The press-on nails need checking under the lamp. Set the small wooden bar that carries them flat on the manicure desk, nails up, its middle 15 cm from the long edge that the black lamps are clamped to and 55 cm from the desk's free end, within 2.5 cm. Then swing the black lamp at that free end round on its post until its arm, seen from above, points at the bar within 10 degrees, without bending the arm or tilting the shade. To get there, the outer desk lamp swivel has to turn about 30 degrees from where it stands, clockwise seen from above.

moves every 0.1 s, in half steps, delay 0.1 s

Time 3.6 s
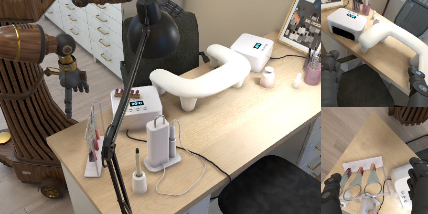C540 R419708503500600500512500599126t500425645i523574647m500574647r477574647e346620469 L517704661572554457463477410126t500576645i523426647m500426647r477426647e392693699

hold
Ri500503499r500503499
Ri500511495r500511495
Ri500517491r500517491
Ri500521487r500521487
Ri500516489r500516489
Ri500511492r500511492
Ri500507495r500507495
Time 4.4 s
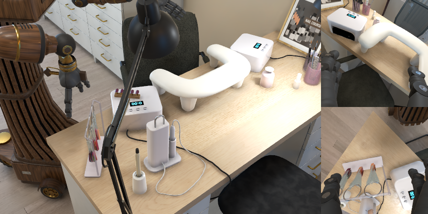C540 R419708503500600500512500599126t500424645i523596634m500574647r477596634e346620469 L517704661572554457463477410126t500576645i523426647m500426647r477426647e392693699

hold
Rt500501500i500502498m500499500r500502498
R500502507t500509500m500491500 L498500499
R504504521500502497500t500512500m500488500 L500500497
R507506528498502493500t500511500m500489500 L499498494
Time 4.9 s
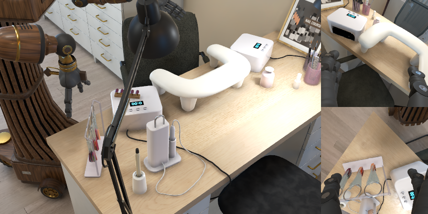C540 R419709505501600500513500599116t500432646i523599633m500565647r477599633e342632472 L517704660572554457463477410126t500576645i523426647m500426647r477426647e392693698

R506508535498504493500t500509499m500490499 L499498492
R509510547498504493500t500507499m500489499 L497500488
R515512554497504490500t500506500m500489500 L498500486
R514514558497506488500t500507500m500488500 L498498483
R514514561498506486500t500507500m500487500 L497498480
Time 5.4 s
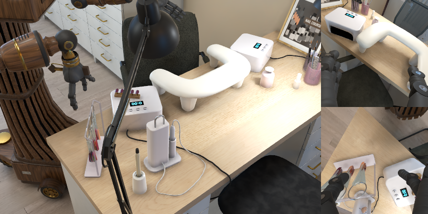C540 R422712516508600498516501599092t500441645i523598633m500551647r477598633e337665489 L516704657572554457463477410126t500576645i523426647m500426647r477426647e392694694

R515514564498504486500t500508500m500489500 L496500479
R519514562498500479500t500509500m500495500 L495498476
R525514556498496469500t500509500m500497500 L494498471
R537512551498494469500t500509500 L495500466
R549512547499494472500t500509500 L495500464
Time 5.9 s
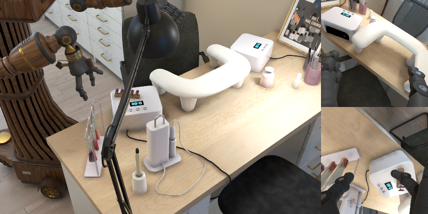C540 R428716533529596497517498599069t500452645i523598633m500539647r477598633e332688520 L515704650572554457463477410126t500576645i523426647m500426647r477426647e392696686

R558512546498494476500t500504500i500504497m500488499r500504497 L495500466
R559510545498494479500t500500499i500505496m500499500r500505496 L497500470
R554510538498496483500t500505499m500495499 L496500475
R546508532496498485500t500503500m500505501 L497498478
R537508528498498486500m500504500 L496498482
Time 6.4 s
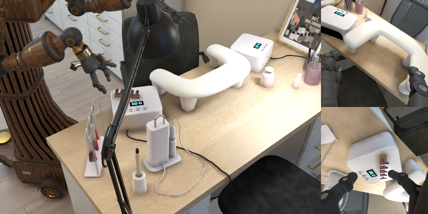C540 R444719544547588497511497599057t500459645i523601630m500534646r477601630e337698552 L514704642572554457463477410126t500576645i523426647m500426647r477426647e391697677

R530506523500498490500 L497500488
R519502514499498494500m500502500
R508500506
hold
L500498500
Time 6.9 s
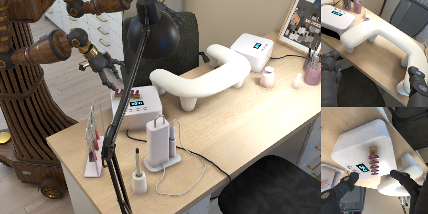C540 R450720549553585497510497599060t500460645i523602630m500538647r477602630e339698560 L514704640572554457463477410126t500576645i523426647m500426647r477426647e390697675

hold
hold
R510514500t500507500m500493500
R520528500500502500500t500502500m500498500
R523536500501504498500t500506499i500499500m500491499r500499500
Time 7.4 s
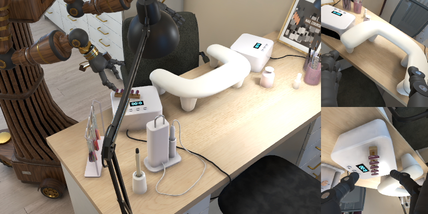C540 R451722549553585497510497599055t500463645i523602630m500535647r477602630e340698561 L514704640572554457463477410126t500576645i523426647m500426647r477426647e391697675

R523538500501504498500t500503500i500501499m500497500r500501499
R520538500t500505500m500495500
R513536500t500505500m500496500
R506530499t500505500m500496500
R500526500t500504499i500502498m500494499r500502498
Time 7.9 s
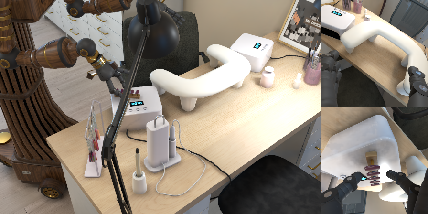C540 R456732549553585497512496599043t500468645i523600631m500529646r477600631e342699562 L514704640572554457463477410126t500576645i523426647m500426647r477426647e391697675

R497522500t500512497i500499501m500483495r500499501
R500514500t500504499i500502498m500495499r500502498
R499512502t500500501i500503497m500504502r500503497
Rm500509503
Rt500497502i500504497r500504497
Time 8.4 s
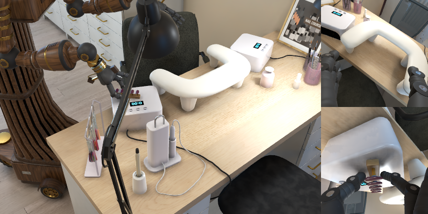C540 R456735548554584496512497599032t500474644i523600632m500523646r477600632e341699562 L514703640572554457463477410126t500576645i523426647m500426647r477426647e391697675

hold
Rt500497502i500502498r500502498
R500506500
R500500500503502502500t500502501m500496500 L501500498
Rt500504501m500495500
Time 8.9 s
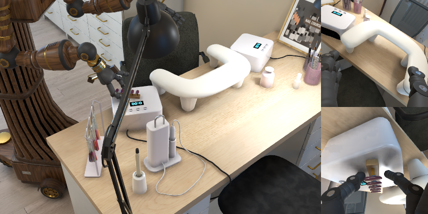C540 R456735548553584496512498599036t500473645i523603629m500526647r477603629e342699563 L514704640572554457463477410126t500576645i523426647m500426647r477426647e391697675

Rt500505500m500495500
Rt500506500m500495500
Rt500506500m500495500
Rt500506500m500495500
Rt500506500m500495500
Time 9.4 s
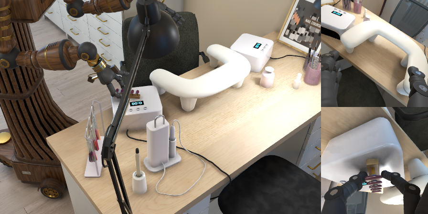C540 R456735548553585496513497599023t500479645i523603629m500519647r477603629e342699562 L514703640572554457463477410126t500576645i523426647m500426647r477426647e391697675

Rt500506500m500495500
Rt500503500m500498500
Rt500507497i500498502m500489496r500498502
Rt500514494i500494505m500479490r500494505
Rt500519491m500471485
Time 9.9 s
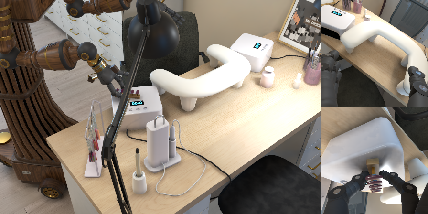C540 R456735548553585496513497599015t500483645i523601631m500515647r477601631e342699562 L514704640572554457463477410126t500576645i523426647m500426647r477426647e391697675

Ri500494505r500494505
Rt500519492i500494505r500494505
Ri500494505r500494505
Rt500518492i500493505r500493505
hold
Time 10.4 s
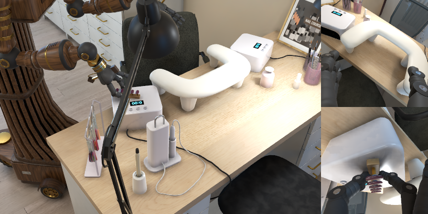C540 R456735548553585496513497599014t500484645i523593637m500515646r477593637e342699562 L514704640572554457463477410126t500576645i523426647m500426647r477426647e391697675

R499498502
R499490502i500498501r500498501
R500478500t500516493i500498501m500475488r500498501
R500466500t500510496i500497502m500483493r500497502
R500462500t500508497i500496502m500486495r500496502
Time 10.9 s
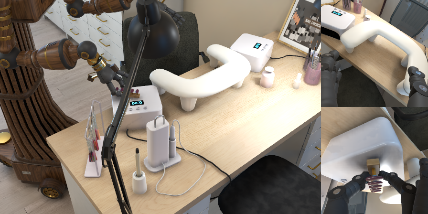C540 R456732549553585496513497599014t500483645i523587641m500515646r477587641e342699562 L514704640572554457463477410126t500576645i523426647m500426647r477426647e391697675

R500474500
Ri500499501r500499501
Ri500498501r500498501
Ri500499500r500499500
R504498498i500501499r500501499
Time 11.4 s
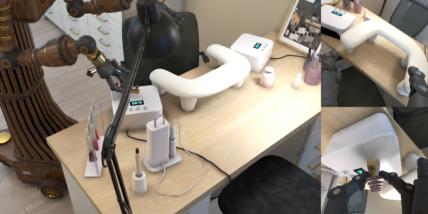C540 R456728549553585496513497599015t500483645i523583643m500515647r477583643e343699562 L514704640572554457463477410126t500576645i523426647m500426647r477426647e391697675

R518498489i500499500r500499500
R537498481497500500500
R553498470
R566498462i500497501r500497501
R577498458497500500500
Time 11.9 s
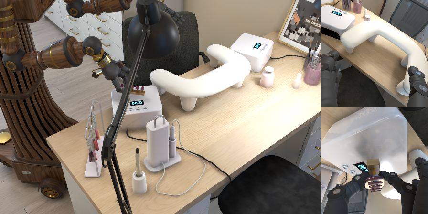C540 R466727543553585495513498599015t500483645i523581644m500515647r477581644e355699554 L514704640572554457463477410126t500576645i523426647m500426647r477426647e391697675

R587496455t500509497i500497501m500484494r500497501
R592496451496498499500t500511496m500481492
R593498450496498499500t500513495m500479490
R593498453494498501500t500515494m500476489
R594498455493498500500t500517493m500474487
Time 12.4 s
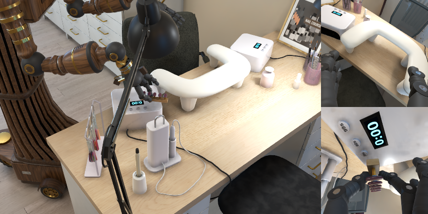C540 R491727530552585493512501599015t500483645i523578645m500515646r477578645e380694544 L514704640572554457463477410126t500576645i523426647m500426647r477426647e390697675

R591500459493496500500t500519492m500472486
R590500460493496500500
R583500463493496500500
R574500468493496500500m500472485
R566500472493496500500
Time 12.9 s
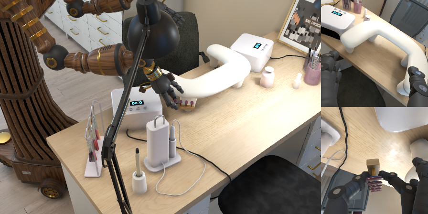C540 R518728518552585489508509599014t500483645i523578645m500515646r477578645e403682541 L514704640572554457463477410126t500576645i523426647m500426647r477426647e390697675

R561500476
R553502480496498499500
R543500483496496499500
R523500490497498500500
R505498496
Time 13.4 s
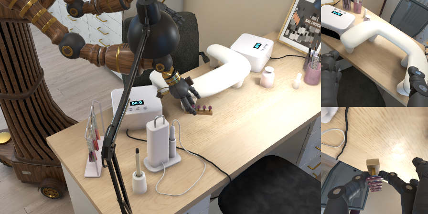C540 R531728513553584487506512599014t500483645i523578645m500515646r477578645e417670539 L514704640572554457463477410126t500576645i523426647m500426647r477426647e390697675

Rt500516494m500475488
Rt500510496i500499501m500483493r500499501
Rt500508497m500486494
Rm500486495
R500498500
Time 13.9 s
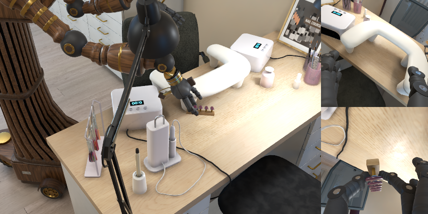C540 R531728513552584486506512599015t500483645i523577646m500515646r477577646e417670539 L514704640572554457463477410126t500576645i523426647m500426647r477426647e391697675

hold
Re498510499 Le503508500
hold
Re497520500 L500496500e506514499
R500496500e498524499 Le507520500
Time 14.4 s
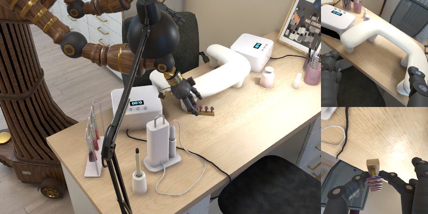C540 R531728513552584486506512599015t500483645i523577646m500515647r477577646e417672539 L514703640572554457463477410126t500576645i523426647m500426647r477426647e391699675

Re498528499 Le508522499
Re498526499 Le508522499
Re498528499 Le510526500
Re500532497 Le513528500
Re500534497 Le513530500
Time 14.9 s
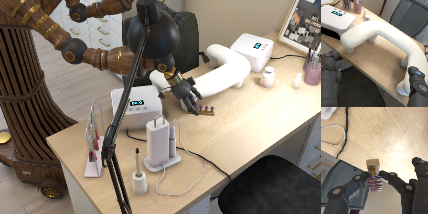C540 R531728513552584486506512599015t500483645i523577646m500515647r477577646e416680539 L514703640572554457463477410126t500576645i523426647m500426647r477426647e394706675

Re501534498 Le516532499
Re502536497 Le517532498
Re502536497 Le518534499
Re504536498 Le518534499
Re505534496 Le521534498
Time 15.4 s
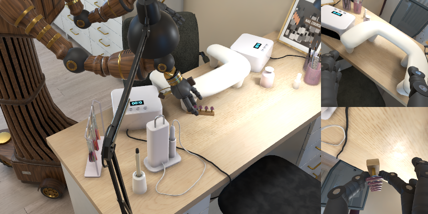C540 R531728513552584486506512599015t500483645i523577646m500515647r477577646e417690538 L514703640572554457463477410126t500576645i523426647m500426647r477426647e398715675

Re505534496 Le521532498
R500498500e505532496 Le521532498
Re507532498 Le521530498
Re507532498 Le522530497
Re507532498 Le524530498
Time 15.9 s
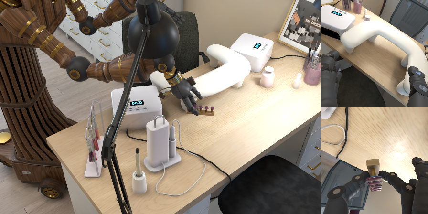C540 R531728513552584486506512599015t500483645i523577646m500515647r477577646e419699537 L514703640572554457463477410126t500576645i523426647m500426647r477426647e404724674

Re508530496 Le524530498
Re508530496 Le524528498
Re508530496 Le524528498
Re510528497 Le525528496
Re510528497 Le525526496
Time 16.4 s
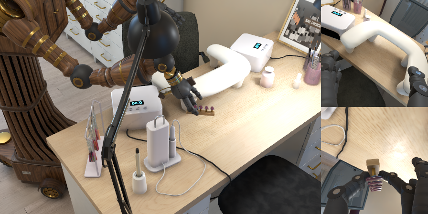C540 R531728513552584486506512599015t500483645i523577646m500515647r477577646e421708536 L514703640572554457463477410126t500576645i523426647m500426647r477426647e411732674

Re510528497 Le525526496
Re510526497 Le527524498
Re508522499 Le521520498
R500500500e507518498 L500500500e517516498
Re506514499 Le514514498
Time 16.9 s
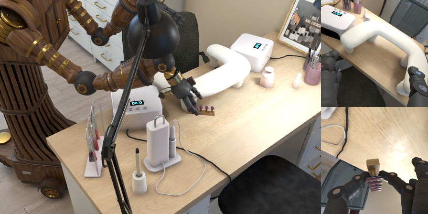C540 R531728513552584486506512599015t500483645i523577646m500515647r477577646e424714536 L514703640572554457463477410126t500576645i523426647m500426647r477426647e418738673

Re504512498 Le511510498
Re503510500 Le508508499
hold
Re500506500 Le503506500
R499500502
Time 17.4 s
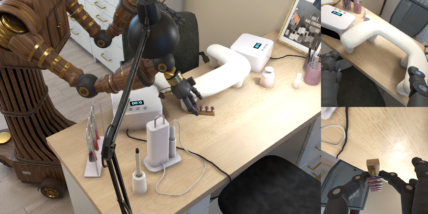C540 R531728513552584486506512599015t500483645i523577646m500515647r477577646e425716536 L514703640572554457463477410126t500576645i523426647m500426647r477426647e420740672

hold
hold
R501502498
R511516496502504497500
R522530491505510494500
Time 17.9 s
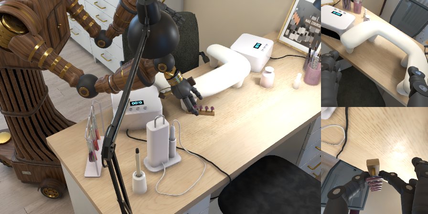C540 R532728513553584486506512599015t500483645i523577646m500515647r477577646e425716536 L514703640572554457463477410126t500576645i523426647m500426647r477426647e420740672

R530542490508514493500
R537550488509516492500
R541554486509516492500t500510496i500501499m500482492r500501499
R541556486510516490500t500512496m500480491
R536554489507516490500t500514495m500477489
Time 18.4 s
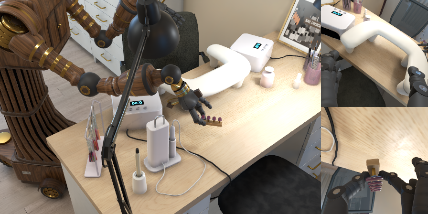C540 R541742509556581485521503598015t500483645i523577645m500515646r477577645e427713536 L514703640572554457463477410126t500576645i523426647m500426647r477426647e420740672

R530550490506514492500t500516494m500475488
R522544491505510494500t500518493m500473486
R515540494504508495500t500518492m500471485
R510536497502504497500t500516493i500499500m500475487r500499500
R504528498t500513495m500478489
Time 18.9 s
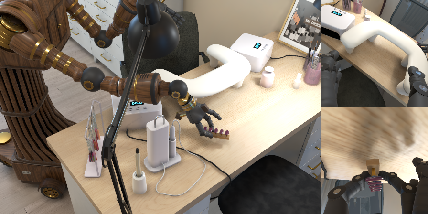C540 R549756507559579483531497595014t500483645i523578645m500515646r477578645e431707537 L514703640572554457463477410126t500576645i523426647m500426647r477426647e420740672

R500522500t500512496m500480491
R500514500t500508497m500486494
R497514500t500510496m500483492
R499512502499500502500t500512495i500499501m500480491 L500502500
Rt500514494m500478489r500501500
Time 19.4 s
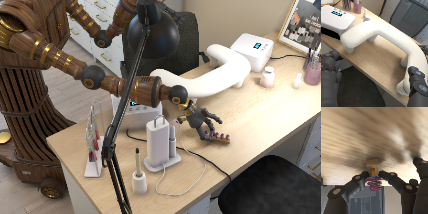C540 R549758507560578484531495595015t500482645i523578644m500515646r477577645e431706536 L514703640572554457463477410126t500576645i523426647m500426647r477426647e420740673

Rt500516494m500475488
Rt500513495i500499501m500480491
Rt500504499i500499500m500493498r500499500
Rt500499500i500499500m500501500
Rt500498500i500499500m500502500
Rt500497500i500499500m500503500
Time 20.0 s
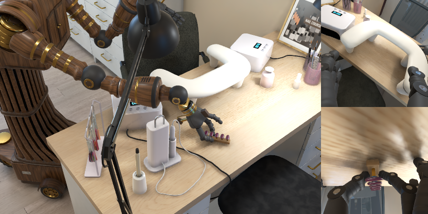C540 R549758507560578485531494595017t500481645i523579644m500516647r477577645e431706536 L514703640572554457463477410126t500576645i523426647m500426647r477426647e420740673

Rt500496500m500504500
Rt500494500i500509496m500506500r500513494
Ri500516492m500505500r500516492
Ri500517490m500504500r500518489
Rt500497500i500517487r500514490
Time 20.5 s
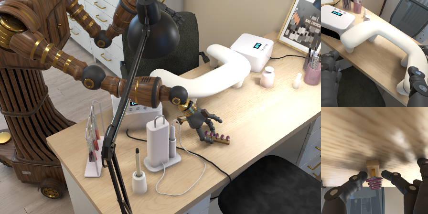C540 R549759507560579484531495595028t500477645i523592638m500522647r477589639e431707537 L514704640572554457463477410126t500576645i523426647m500426647r477426647e420740673

Rt500497500i500507494r500510492
Rt500497500r500506495
R497502500t500493500i500501499m500503500r500504497
R497490500t500492500i500501499m500504500
R498474499t500492500
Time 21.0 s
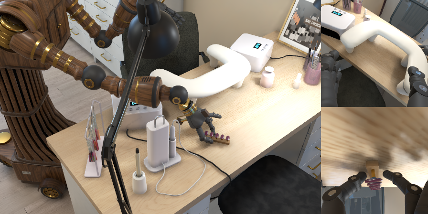C540 R549759507559579484531496595037t500472645i523602630m500526647r477603629e431707537 L514704640572554457463477410126t500576645i523426647m500426647r477426647e420740673

R497458500t500497500
R493448502500502500500t500501500
R480440507501506498500
R466434512502508497500
R455436516504510498500
